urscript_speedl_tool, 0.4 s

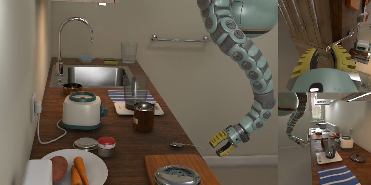R 345 662 1504, -77 61 -16, -61 -79 -11, 32. Camera 1563, 2 29 96, 100 -6 0

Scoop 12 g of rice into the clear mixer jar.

speedl(in_tool([-0.011, 0.033, 0.060, -0.10, 0.01, -0.03]), a=5)
rq_move(165)
